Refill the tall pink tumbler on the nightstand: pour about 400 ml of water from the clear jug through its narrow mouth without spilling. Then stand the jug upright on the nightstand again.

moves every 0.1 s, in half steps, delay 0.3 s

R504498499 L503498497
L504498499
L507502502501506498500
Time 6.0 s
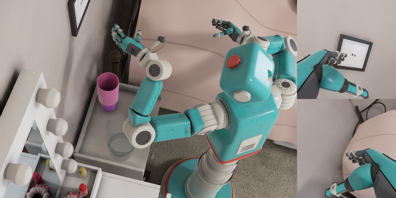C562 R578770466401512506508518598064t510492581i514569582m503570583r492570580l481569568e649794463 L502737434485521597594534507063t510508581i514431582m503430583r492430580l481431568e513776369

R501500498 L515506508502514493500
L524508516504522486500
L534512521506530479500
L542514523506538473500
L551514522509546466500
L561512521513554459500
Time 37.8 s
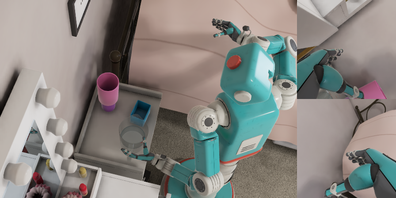C562 R578770466401512506508518598064t510492581i514569582m503570583r492570580l481569568e649794463 L514850389454470583589484543063t503505581i515418576m503414578r490416574l478425563e574823345

Lt519503500
Lt524503499
Lt525503497
Lt525500493
Lt523499492
Lt521498491
Lt519496489
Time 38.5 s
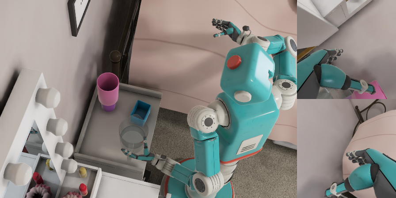C562 R578770466401512506508518598064t510492581i514569582m503570583r492570580l481569568e649794463 L514850389454470583589484543063t528509580i515418576m503414578r490416574l478425563e574823345

Lt519495485
Lt518493483
Lt515492482
Lt512492483
Lt509492483
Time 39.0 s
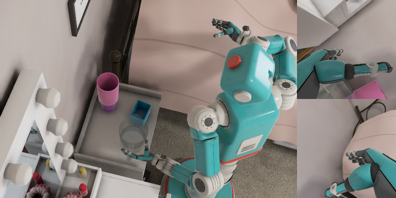C562 R578770466401512506508518598064t510492581i514569582m503570583r492570580l481569568e649794463 L514850389454470583589484543063t562504562i515418576m503414578r490416574l478425563e574823345

Lt507492483
L499502498t505492484
L499506498
L500512500e484504503
L500520500e478508504
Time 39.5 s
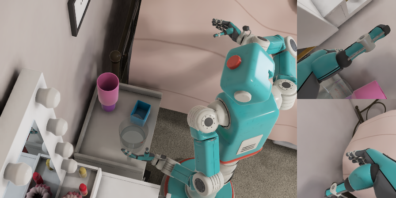C562 R578770466401512506508518598064t510492581i514569582m503570583r492570580l481569568e649794463 L514850389454470583589484543063t579491535i515418576m503414578r490416574l478424562e574823345

L496530499e474514510
L494540500e469520516
L494544502e465522521
L494548502e466526527
L492546500
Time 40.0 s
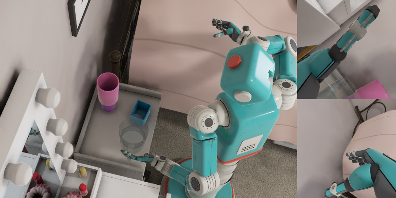C562 R578770466401512506508518598064t510492581i514569582m503570583r492570580l481569568e649794463 L513855389454470583589484543061t581487527i515418576m503414578r490416574l478424562e569825347

L490542503
L490536503
L490532503
L491528505500502500500
L492522507
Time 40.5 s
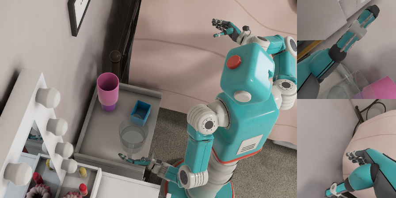C562 R578770466401512506508518598064t510492581i514569582m503570583r492570580l481569568e649794463 L511867390454470583589484543061t581487527i515418576m503414578r490416574l478424562e562832355

L492516507
L494510506
L494506506
L497502505
Ll498502501
